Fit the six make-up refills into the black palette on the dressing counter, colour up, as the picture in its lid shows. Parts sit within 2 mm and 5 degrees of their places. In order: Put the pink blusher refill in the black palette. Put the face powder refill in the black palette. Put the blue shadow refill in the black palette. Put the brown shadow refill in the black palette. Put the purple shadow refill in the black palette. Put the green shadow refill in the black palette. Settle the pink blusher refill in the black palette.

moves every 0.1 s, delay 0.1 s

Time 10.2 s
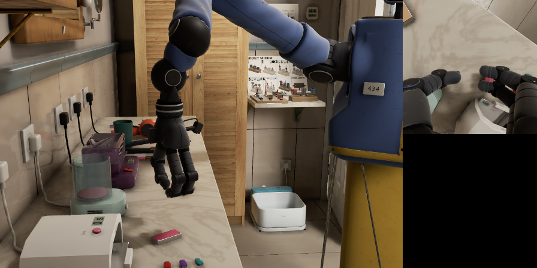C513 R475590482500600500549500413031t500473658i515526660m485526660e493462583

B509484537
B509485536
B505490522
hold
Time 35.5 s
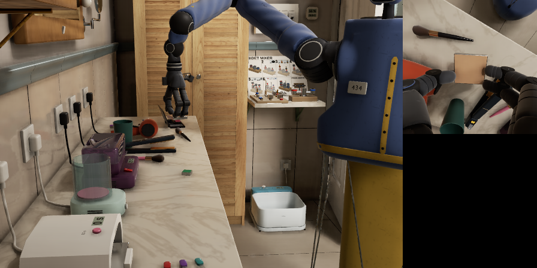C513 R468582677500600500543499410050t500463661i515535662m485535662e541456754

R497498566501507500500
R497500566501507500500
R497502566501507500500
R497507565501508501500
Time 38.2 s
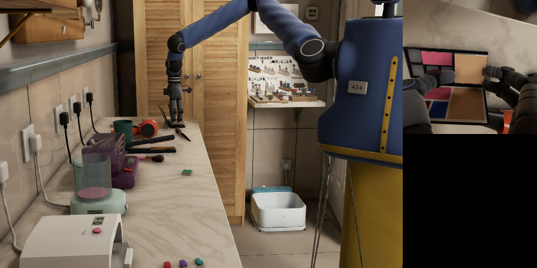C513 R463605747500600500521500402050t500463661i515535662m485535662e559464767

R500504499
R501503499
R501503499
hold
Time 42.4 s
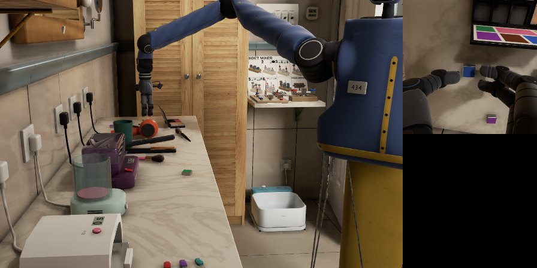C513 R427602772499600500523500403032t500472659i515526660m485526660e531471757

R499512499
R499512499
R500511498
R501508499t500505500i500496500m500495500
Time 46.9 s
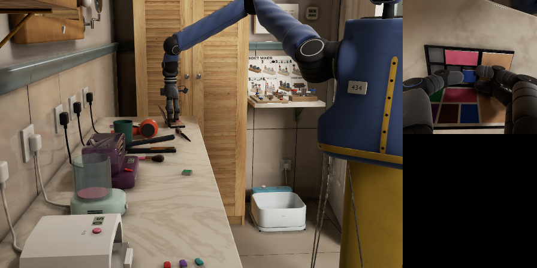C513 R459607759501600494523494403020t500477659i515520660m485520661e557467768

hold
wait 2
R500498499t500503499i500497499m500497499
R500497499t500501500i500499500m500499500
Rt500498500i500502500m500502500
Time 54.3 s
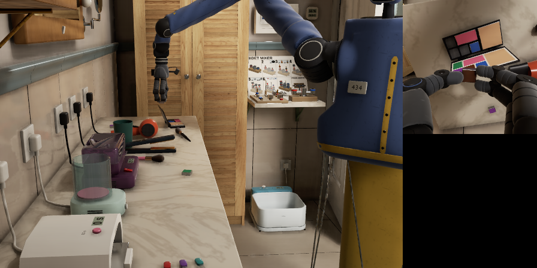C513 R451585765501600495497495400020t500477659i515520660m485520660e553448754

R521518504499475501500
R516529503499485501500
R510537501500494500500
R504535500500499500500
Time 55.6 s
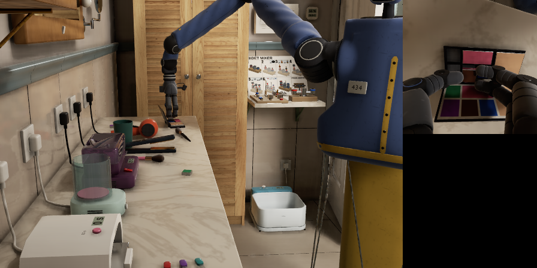C513 R457604767501600494521494402020t500477659i515520660m485520660e551454758

R501504499
R500503499
R500502499
R500503498
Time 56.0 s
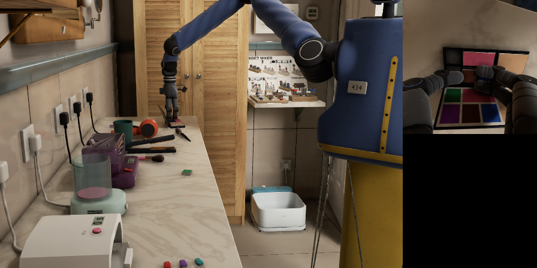C513 R457607767501600494521494402020t500477659i515520660m485520660e551456759

hold
R501500499
hold
hold
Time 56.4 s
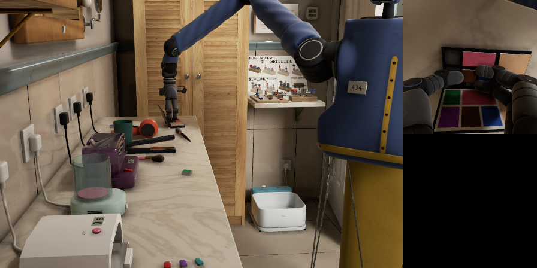C513 R458608767501600494521494402020t500477659i515520660m485520660e550456759

R500498499i500496499
R500497499t500503499i500498500m500498499
Rt500499500i500501500m500501500
R501497499t500498500i500502500m500502500
Rt500496500i500504500m500503500
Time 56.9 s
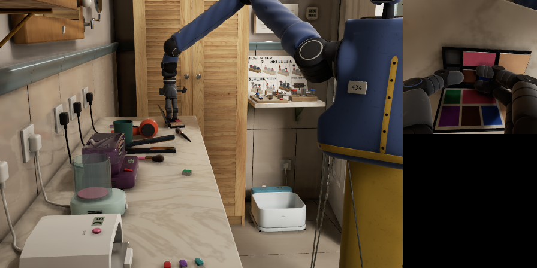C513 R457607767501600494521494402021t500477659i515520660m485520660e550456759

Rt500497500i500504500m500504500
Rt500499500
hold
R500497499
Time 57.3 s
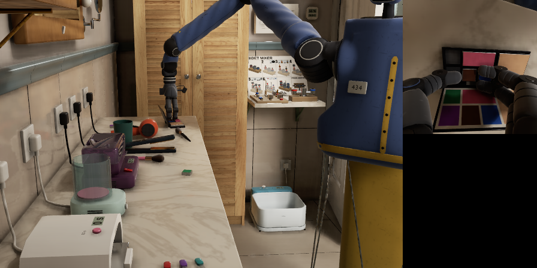C513 R458607767501600494521494402028t500474659i515524660m485524660e551456759

R501486499
R500473498501500501500t500499500i500502500m500502500
R495460496
R486455494501500501500
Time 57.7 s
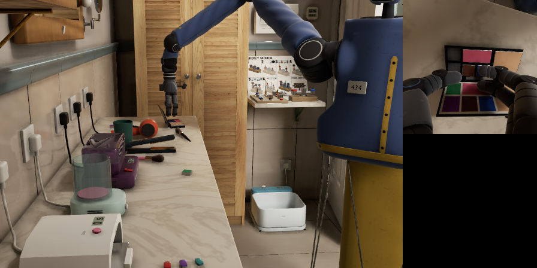C513 R457598766500600495521495402030t500473659i515526660m485526660e554450756

R471462489501499501500
R458474484501499501500
R450487481501499501500
R448494480501499501500
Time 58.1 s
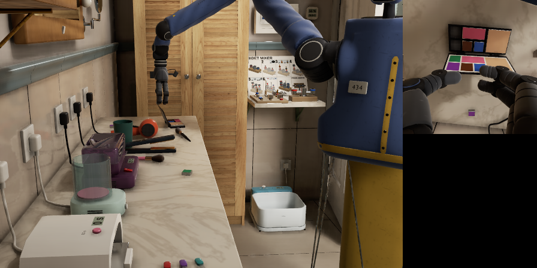C513 R441586761499600496522497403031t500473659i515526660m485526660e545448750

R448498480501499501500
R449500480501499502500
R449504480
R450508481501499502500
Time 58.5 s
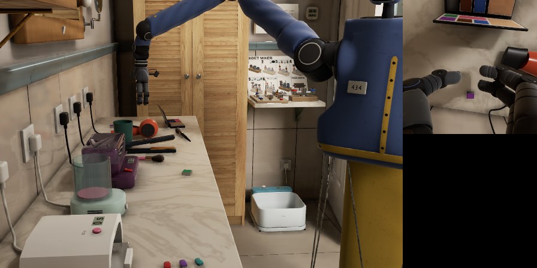C513 R419586753498600497523498403031t500473659i515526660m485526660e527454743

R451515481501499502500
R454521483501499503500
R461525485501499503500
R468524488502499503500
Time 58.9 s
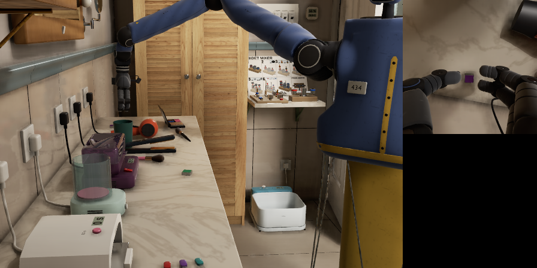C513 R399595746496600498525499403031t500473659i515526660m485526660e510466736

R478520491
R487515495
R495507498
hold
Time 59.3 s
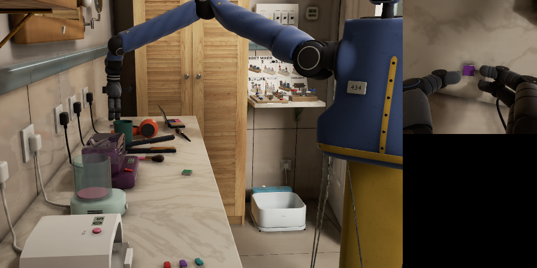C513 R392603744495600499525500403031t500473659i515526660m485526660e504473734

hold
hold
hold
R501499500
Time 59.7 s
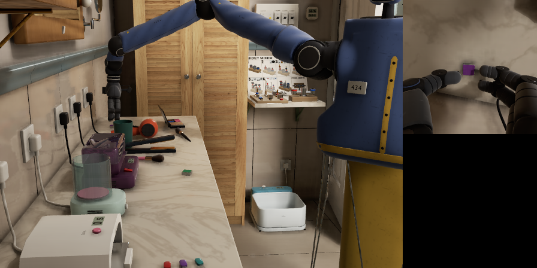C513 R392602743494600499525501403031t500473659i515526660m485526660e504473734

R501502500
R501506500500499501500
R501510500
R501511500
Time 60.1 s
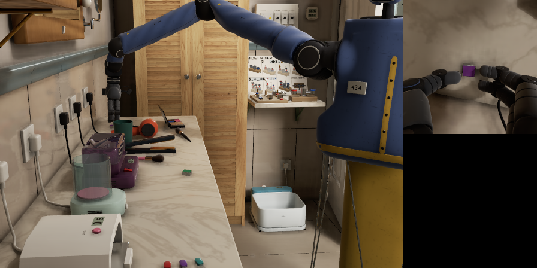C513 R392605744494600499526501403031t500473659i515526660m485526660e504474735

R501511500
R501509500
R502505500t500506500i500495500m500495500
hold
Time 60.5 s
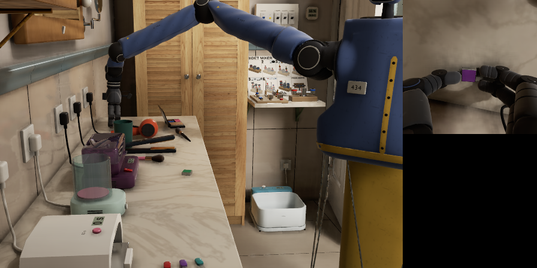C513 R392610744494600499526501403028t500474659i515525660m485525660e503477735

Ri500495500m500495500
Rt500498500i500500499m500495500
Rt500499499i500498499m500499499
R501499500t500501498i500497498m500499499
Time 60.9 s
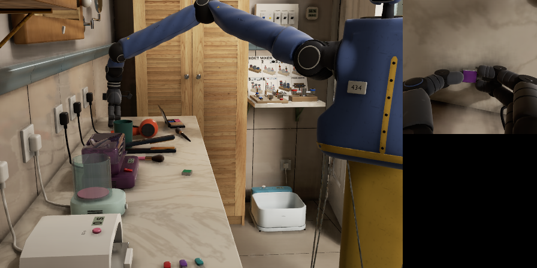C513 R392610743494600499526501403022t500476658i515522660m485520660e503477735

Rm500501499
Rt500503499m500499500
Ri500498500
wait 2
R502498500i500497499
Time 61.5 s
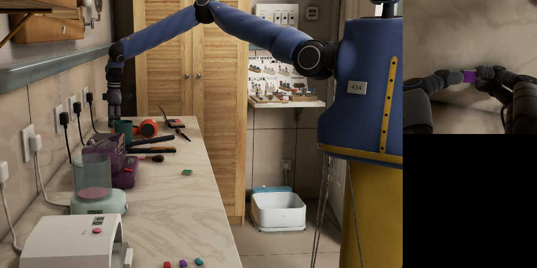C513 R392610744494600499526501403021t500477658i515521660m485521660e503477735

Rm500498499
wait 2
R506487503
R512476506t500504499i500496499m500497499
R523464510499501500500
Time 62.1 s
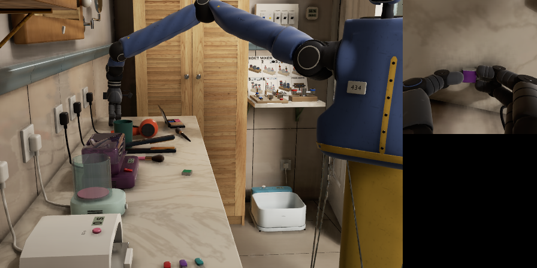C513 R394606745494600499526501403021t500477658i515520660m485520659e506473736

R532460513t500505498
R537458517i500495498m500496499
R539461518499501499500t500506498
R542466520
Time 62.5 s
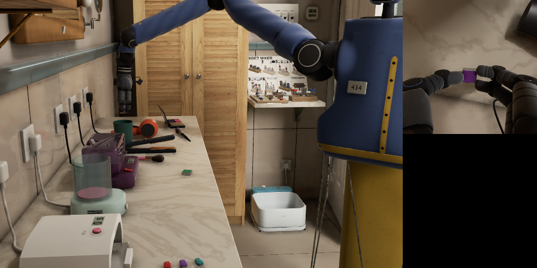C513 R408590751493600498525500403020t500477659i515520660m485520660e520459741

R544471522499501499500t500506497
R547477523
R549482523498501499500
R550488523
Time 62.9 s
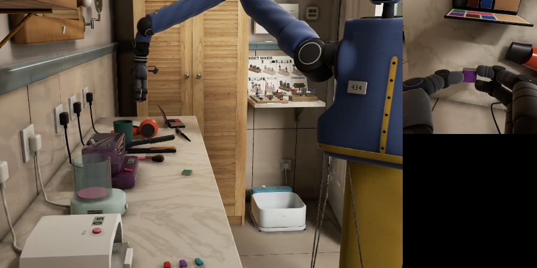C513 R427580760493600497523499403020t500477659i515520660m485520660e538449747

R551494524
R551502524499501499500
R549510523
R541523520
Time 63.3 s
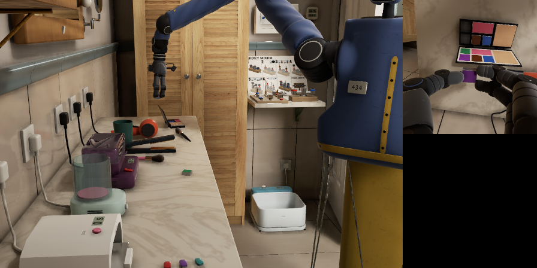C513 R447581770494600496522497403020t500478659i515520660m485520660e556445754

R532535515499500499500
R519542508499501499500
R507541503
R501532500500501499500
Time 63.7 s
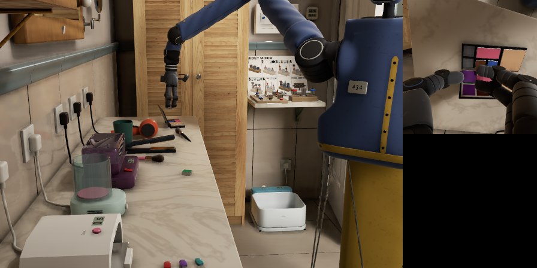C513 R456597775494600494522496402020t500478659i515520660m485520660e558452760

R500522498
R501510499
R502502498500500500500
R501499499
